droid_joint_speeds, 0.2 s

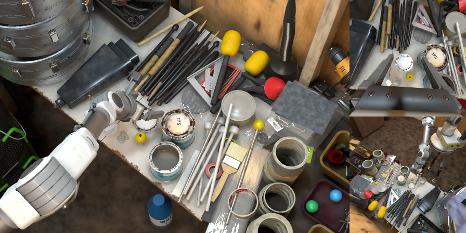R joints -18 59 39 90 94 -24 62, 505 471 110, 37 40 -84, 73 -69 0, 80. Torso joints 292. Camera 549 -250 1547, 2 43 -90, 100 -9 -2

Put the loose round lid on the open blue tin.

[-0.18, 0.34, -0.09, -0.29, -0.14, 0.09, -0.06, 0.00, 0.000]
